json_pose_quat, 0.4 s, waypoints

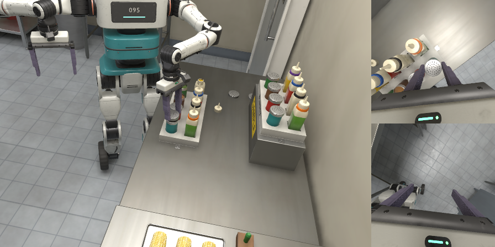R 360 -345 1057, 0 0 -100, 0 -100 0, 128. L 586 98 970, 13 8 -99, 58 -82 0, 56. Base. Camera 1521 -191 1780, -71 26 -66, 26 96 11
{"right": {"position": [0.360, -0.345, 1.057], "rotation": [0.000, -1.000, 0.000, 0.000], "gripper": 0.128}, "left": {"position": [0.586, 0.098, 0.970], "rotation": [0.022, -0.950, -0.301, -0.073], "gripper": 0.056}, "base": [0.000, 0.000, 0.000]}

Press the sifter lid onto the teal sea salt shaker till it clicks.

{"left": {"position": [0.585, 0.098, 0.960], "rotation": [0.025, -0.951, -0.301, -0.067], "gripper": 0.046}, "base": [0.000, 0.000, 0.001]}
